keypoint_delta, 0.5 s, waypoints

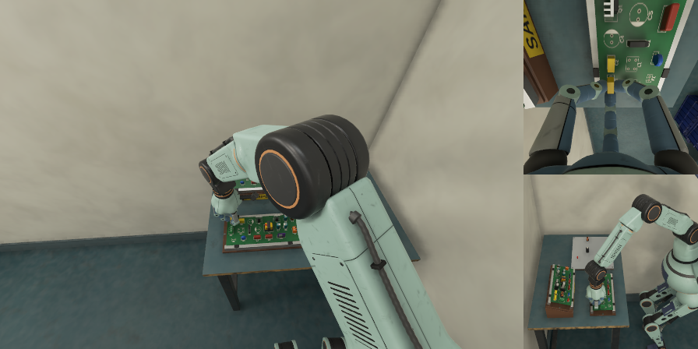R -107 639 391, 4 100 0, -44 2 -90, 7, tips 0 -12 146, 10 6 146, -9 4 146. Base. Camera 685, 0 73 69, 100 0 0

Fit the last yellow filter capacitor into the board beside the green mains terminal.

R499507497495500498501500510t500509495i493492495m505496497 B500500500
